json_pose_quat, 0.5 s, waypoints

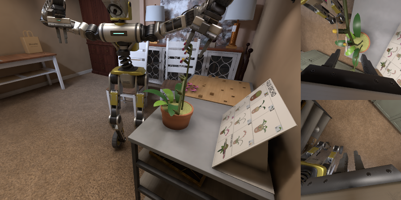R 303 -279 1165, 14 0 -99, 49 -87 7, 19. L 435 464 1150, -14 -36 -92, 34 86 -39, 64. Base. Camera 1114 378 1244, -87 -14 -46, -16 99 0
{"right": {"position": [0.303, -0.279, 1.165], "rotation": [0.019, 0.964, 0.256, 0.070], "gripper": 0.019}, "left": {"position": [0.435, 0.464, 1.150], "rotation": [0.034, -0.183, -0.963, 0.194], "gripper": 0.064}, "base": [0.000, 0.000, 0.000]}

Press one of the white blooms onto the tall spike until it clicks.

{"left": {"position": [0.418, 0.472, 1.142], "rotation": [0.042, -0.084, -0.951, 0.294]}}
